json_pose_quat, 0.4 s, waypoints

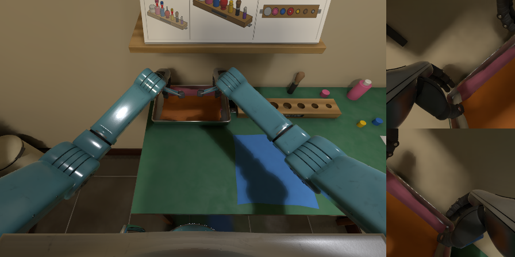R 658 -92 838, 23 0 -97, 97 -1 23, 41, tips 15 19 125, 21 74 125, 4 75 125. L 653 104 838, 23 0 -97, -97 1 -23, 41, tips 15 -19 124, 21 -75 125, 4 -75 125. Base. Head 0 57. Camera 134 0 1361, 54 0 -84, 0 -100 0
{"right": {"position": [0.658, -0.092, 0.838], "rotation": [0.080, 0.707, 0.698, 0.082], "gripper": 0.041, "thumb": [0.015, 0.019, 0.125], "index": [0.021, 0.074, 0.125], "middle": [0.004, 0.075, 0.125]}, "left": {"position": [0.653, 0.104, 0.838], "rotation": [0.081, -0.699, 0.706, -0.080], "gripper": 0.041, "thumb": [0.015, -0.019, 0.124], "index": [0.021, -0.075, 0.125], "middle": [0.004, -0.075, 0.125]}, "base": [0.000, 0.000, 0.000], "head": [0.000, 1.000]}

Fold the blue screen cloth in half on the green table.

{"right": {"position": [0.619, -0.097, 0.842], "rotation": [0.077, 0.707, 0.699, 0.079], "gripper": 0.049, "thumb": [0.015, 0.015, 0.125], "index": [0.021, 0.079, 0.125], "middle": [0.004, 0.079, 0.126]}, "left": {"position": [0.616, 0.100, 0.842], "rotation": [0.078, -0.699, 0.706, -0.077], "gripper": 0.049, "thumb": [0.015, -0.014, 0.124], "index": [0.021, -0.079, 0.125], "middle": [0.004, -0.080, 0.125]}, "head": [0.002, 1.000]}
